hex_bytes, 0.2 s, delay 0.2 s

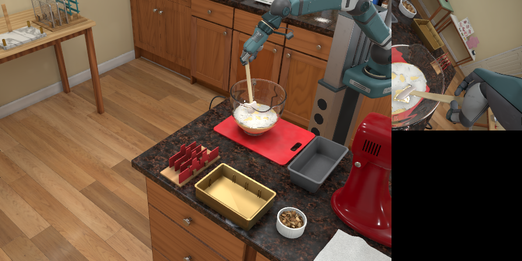R 203 720 1395, -21 95 24, -70 2 -71, 8, tips 17 28 108, 18 57 109, 6 45 63. Base. Camera 1915, 1 60 80, 100 -1 0

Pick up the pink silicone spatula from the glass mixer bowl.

7B87F787784188B8BCFFF800800800800800800800800800800800800
